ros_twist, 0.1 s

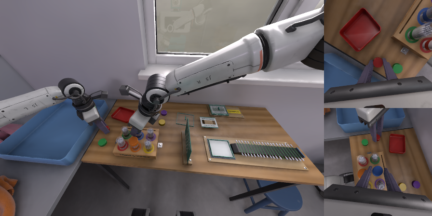R 422 126 96, 16 39 -91, 93 -37 0, 45. L 469 318 15, 5 -7 -100, -78 -62 0, 36. Base. Camera 152 4 489, 72 3 -70, 5 -100 0

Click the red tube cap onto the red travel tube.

right_twist: {linear: {x: 0.004, y: -0.005, z: 0.051}, angular: {x: 0.00, y: 0.00, z: 0.00}}
right_gripper: {position: 0.045}
left_twist: {linear: {x: 0.000, y: 0.000, z: 0.000}, angular: {x: 0.00, y: 0.00, z: 0.00}}
left_gripper: {position: 0.026}
cmd_vel: {linear: {x: 0.000, y: 0.000}, angular: {z: 0.00}}
